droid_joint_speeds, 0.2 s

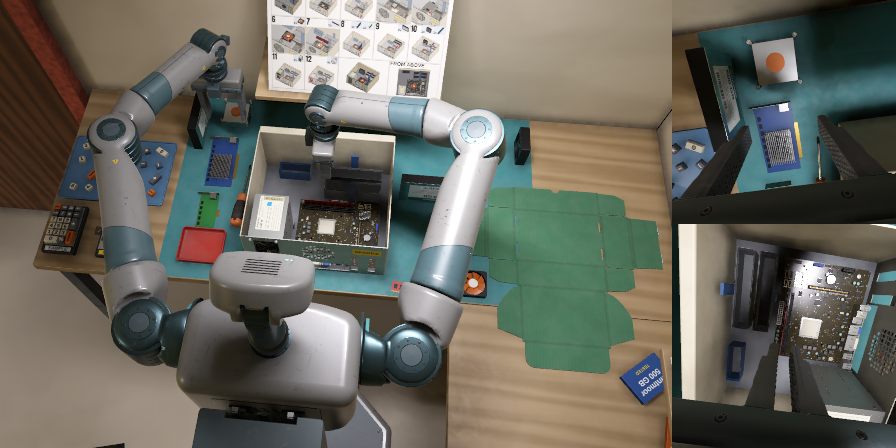R joints 106 19 -106 98 -76 77 -14, 587 -33 1053, -1 0 -100, -100 0 1, 14. L joints 92 26 -98 56 -84 84 -151, 782 266 991, 0 0 -100, 0 -100 0, 85. Torso joints 760. Base. Camera -240 -151 2401, 45 5 -89, 9 -100 -1

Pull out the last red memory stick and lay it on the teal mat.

[-0.17, -0.01, -0.09, 0.02, -0.18, -0.14, 0.05, 0.89, 0.00, -0.01, 0.00, -0.01, 0.00, 0.00, 0.00, 0.33, -0.001, 0.000, 0.000, 0.00]
